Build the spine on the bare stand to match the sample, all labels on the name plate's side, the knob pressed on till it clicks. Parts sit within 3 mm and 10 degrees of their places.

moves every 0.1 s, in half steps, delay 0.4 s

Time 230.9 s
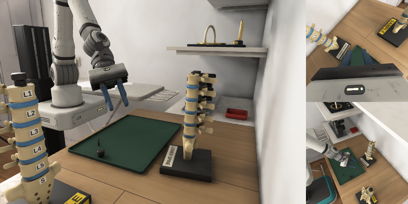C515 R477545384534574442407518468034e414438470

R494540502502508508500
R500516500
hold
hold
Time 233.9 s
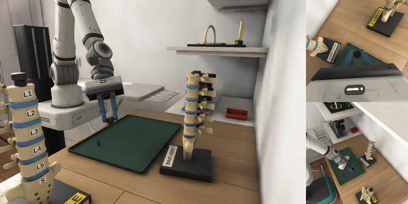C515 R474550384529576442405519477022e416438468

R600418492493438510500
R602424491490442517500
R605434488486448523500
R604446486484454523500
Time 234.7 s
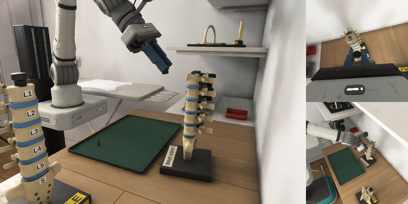C515 R515512381562575479456512411022e421442462

R506512500
hold
hold
hold
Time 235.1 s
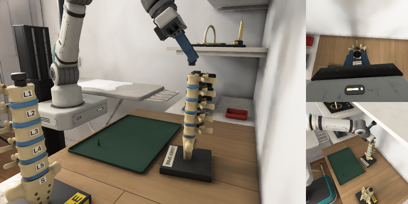C515 R531509379556582485473501404022e433450454

R500502500501500502500
R499504498
R501508498
R500508500
R500510500
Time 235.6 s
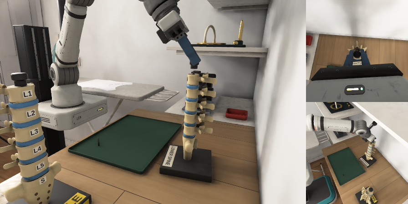C515 R532510379556582485474500404022e434450454

R500508500
R500510500
R500510500
R500510500
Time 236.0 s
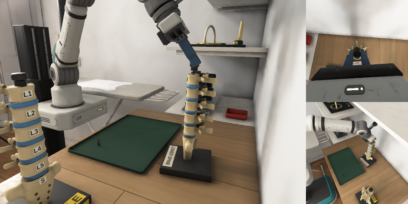C515 R532512378555582485474500404022e435451453

R500512500
R500516500
R500520500
R500524500
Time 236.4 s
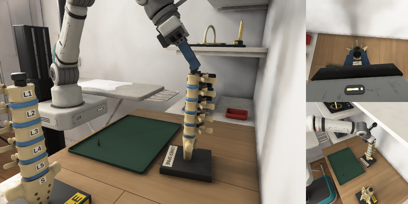C515 R532513379555582485474500403022e435451453

R500528500
R502530499
R501502498501500502500
hold
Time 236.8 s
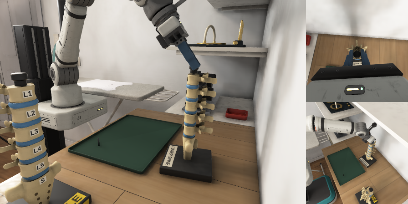C515 R532513379556581484474500404022e434451453

R502502499501500502500
hold
hold
hold
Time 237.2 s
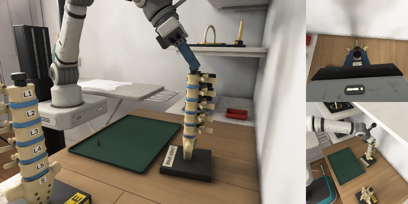C515 R532513379556581484474500404022e434451453

R500498500501500502500
R500494500
hold
hold
hold
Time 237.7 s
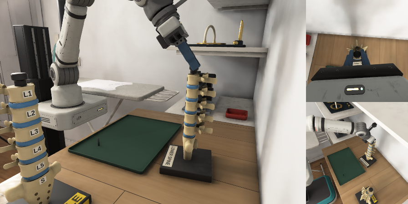C515 R532513379556582485474500404022e434451453

R500496500
R502500499499500498516
hold
hold
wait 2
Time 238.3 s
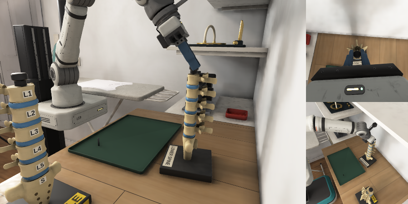C515 R532513379555582485474500403022e435451453

R498500501
R496498501
R490486503
R480474510500500500540
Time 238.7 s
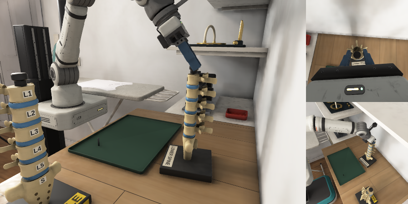C515 R532513378555582485474500403038e435451453

R458472527500500500540
R434474546500500500540
R418484563500500500540
R412494571500498500540
